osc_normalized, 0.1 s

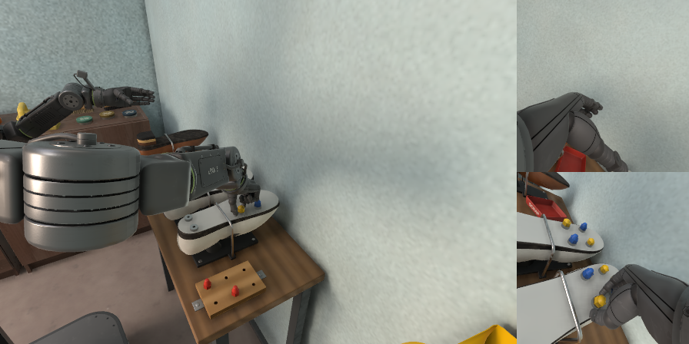R 554 -273 134, -2 -1 -100, 91 42 -2, 13, tips 13 21 104, 12 58 105, 6 36 62, -8 34 55, -18 33 50. L 497 202 301, 51 -85 -9, -86 -52 2, 81, tips 13 10 103, 18 -89 104, 3 -89 105, -11 -90 102, -24 -88 86. Base. Camera 238 -736 592, 53 66 -53, 79 -61 3

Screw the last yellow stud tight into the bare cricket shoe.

[0.001, -0.001, 0.003, 0.000, -0.009, 0.244, 0.66, 0.000, 0.000, 0.000, 0.001, -0.006, 0.000, 0.000, 0.000, 0.000, 0.000, 0.000, 0.000, 0.000, 0.000, 0.000, 0.000, 0.000, 0.000, 0.000, 0.000, 0.000, -1.00, 0.000, 0.000, 0.000, 0.000, 0.000, 0.000, 0.000, 0.000, 0.000, 0.000, 0.000, 0.000, 0.000, 0.000, 0.000, 0.000, 0.000, 0.000]
